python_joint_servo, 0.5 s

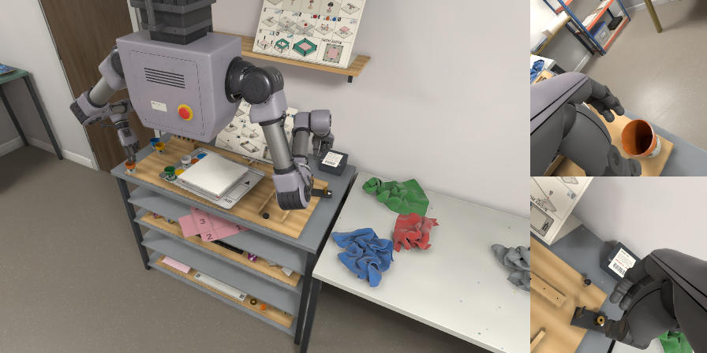R joints -13 22 131 16 -84 14, 381 -330 252, -9 0 -100, 100 0 -9, 21, tips 15 29 124, 22 65 125, 5 65 125, -11 40 66, -27 38 59. L joints -10 50 75 79 -98 -138, 213 543 96, 0 0 -100, 55 84 0, 60, tips 15 -9 125, 24 -84 126, 5 -85 126, -11 -40 66, -27 -38 59. Torso joints 737. Base. Camera -763 -566 1019, 73 30 -61, 39 -92 2
right.servo_j([-0.228, 0.387, 2.287, 0.276, -1.469, 0.252])
right.gripper.move(0.021)
right.move_thumb(0.015, 0.029, 0.124)
right.move_index(0.022, 0.065, 0.125)
right.move_middle(0.005, 0.065, 0.125)
right.move_ring(-0.011, 0.040, 0.066)
right.move_little(-0.027, 0.038, 0.059)
left.servo_j([-0.180, 0.873, 1.311, 1.371, -1.709, -2.412])
left.gripper.move(0.060)
left.move_thumb(0.015, -0.009, 0.125)
left.move_index(0.024, -0.084, 0.126)
left.move_middle(0.005, -0.085, 0.126)
left.move_ring(-0.011, -0.040, 0.066)
left.move_little(-0.027, -0.038, 0.059)
torso.move(0.737)
base.move(0.000, 0.000, 0.000)

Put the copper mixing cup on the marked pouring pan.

right.move_thumb(0.015, 0.028, 0.124)
right.move_index(0.022, 0.066, 0.125)
right.move_middle(0.005, 0.066, 0.125)
right.move_ring(-0.012, 0.040, 0.066)
left.servo_j([-0.104, 0.768, 1.143, 1.238, -1.696, -2.529])
